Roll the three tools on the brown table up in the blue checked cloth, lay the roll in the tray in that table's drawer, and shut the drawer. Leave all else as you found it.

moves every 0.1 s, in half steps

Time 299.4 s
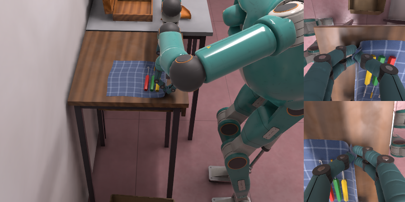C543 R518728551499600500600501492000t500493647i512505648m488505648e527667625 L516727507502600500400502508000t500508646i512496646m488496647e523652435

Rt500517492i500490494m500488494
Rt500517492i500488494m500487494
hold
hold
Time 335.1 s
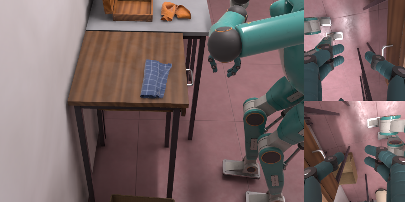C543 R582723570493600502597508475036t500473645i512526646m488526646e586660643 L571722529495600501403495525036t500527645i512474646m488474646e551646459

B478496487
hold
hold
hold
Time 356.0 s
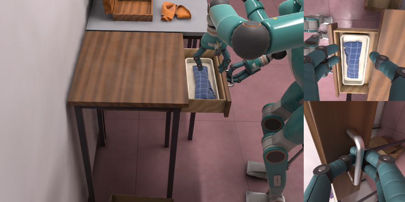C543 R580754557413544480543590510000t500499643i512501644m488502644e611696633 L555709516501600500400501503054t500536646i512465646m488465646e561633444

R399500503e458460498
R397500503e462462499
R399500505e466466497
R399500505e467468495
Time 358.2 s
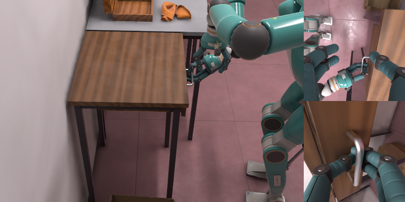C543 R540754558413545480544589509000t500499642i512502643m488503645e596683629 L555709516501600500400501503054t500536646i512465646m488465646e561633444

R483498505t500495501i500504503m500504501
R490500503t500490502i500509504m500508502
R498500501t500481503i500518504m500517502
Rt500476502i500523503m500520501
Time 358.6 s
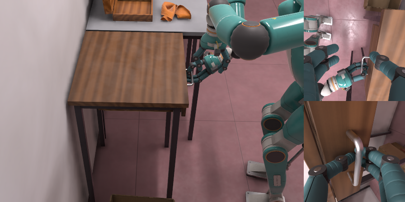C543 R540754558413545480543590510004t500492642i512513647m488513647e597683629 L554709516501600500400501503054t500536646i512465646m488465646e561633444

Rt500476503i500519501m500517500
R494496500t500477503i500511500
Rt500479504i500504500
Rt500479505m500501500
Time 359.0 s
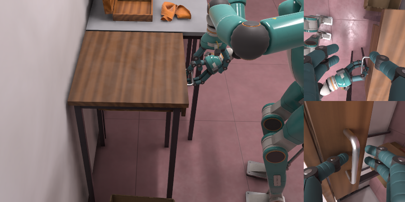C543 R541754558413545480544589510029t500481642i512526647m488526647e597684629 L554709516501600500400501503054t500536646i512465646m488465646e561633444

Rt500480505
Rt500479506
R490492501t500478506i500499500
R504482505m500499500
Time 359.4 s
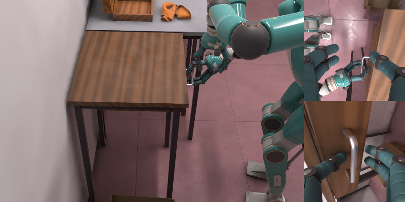C543 R543754558413545480544590510033t500476644i512526647m488526647e597684630 L554709516501600500400501503054t500536646i512465646m488465646e561633444

R522474510t500479505
R542470515t500482503e505488524
R563472515t500491501
R575472515t500510499
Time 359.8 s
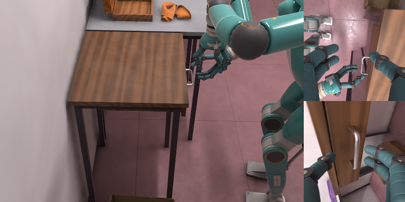C543 R553748561413544480543590510051t500457648i512526647m488525647e599682635 L554709516501600500400501503054t500536646i512465646m488465646e561633444

R575474515t500515498
R546482509t500515498
Rt500508498
hold
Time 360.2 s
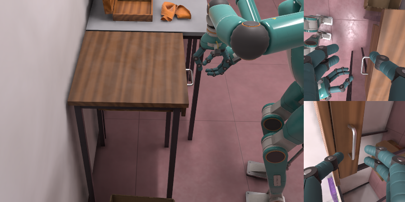C543 R561745563412544480543590510036t500472646i512526647m488525647e602683638 L554709516501600500400501503054t500536646i512465646m488465646e561633444

Rt500502499
hold
hold
R500500500
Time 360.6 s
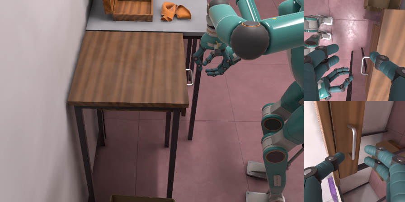C543 R561745562412544480543590510034t500474646i512526647m488525647e602683638 L554709516501600500400501503054t500536646i512465646m488465646e561633444

hold
hold
hold
hold
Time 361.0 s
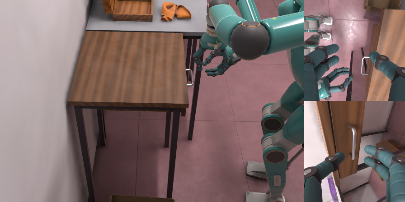C543 R561745562412544480543590510034t500474645i512526647m488525647e602683638 L554709516501600500400501503054t500536646i512465646m488465646e561633444

done
